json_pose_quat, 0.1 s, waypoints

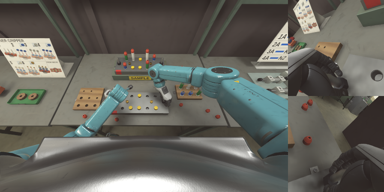R 393 -136 58, 0 0 -100, -84 -54 0, 26, tips 15 26 124, 24 66 125, 7 68 125. L 397 199 59, 0 0 -100, -50 -87 0, 26, tips 15 -27 124, 24 -68 125, 6 -68 125. Base. Head 0 60. Camera 97 0 635, 50 0 -87, 0 -100 0
{"right": {"position": [0.393, -0.136, 0.058], "rotation": [0.002, 0.877, -0.481, 0.001], "gripper": 0.026, "thumb": [0.015, 0.026, 0.124], "index": [0.024, 0.066, 0.125], "middle": [0.007, 0.068, 0.125]}, "left": {"position": [0.397, 0.199, 0.059], "rotation": [0.001, 0.966, -0.258, 0.002], "gripper": 0.026, "thumb": [0.015, -0.027, 0.124], "index": [0.024, -0.068, 0.125], "middle": [0.006, -0.068, 0.125]}, "base": [0.000, 0.000, 0.000], "head": [-0.001, 1.046]}

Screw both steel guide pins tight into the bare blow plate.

{"right": {"position": [0.394, -0.136, 0.058], "rotation": [0.001, 0.852, -0.523, 0.000], "gripper": 0.021, "thumb": [0.015, 0.029, 0.124], "index": [0.024, 0.063, 0.125], "middle": [0.006, 0.065, 0.125]}, "left": {"position": [0.397, 0.200, 0.060], "rotation": [0.001, 0.953, -0.303, 0.001], "gripper": 0.022, "thumb": [0.015, -0.028, 0.124], "index": [0.024, -0.065, 0.125], "middle": [0.006, -0.065, 0.125]}, "head": [0.005, 1.045]}
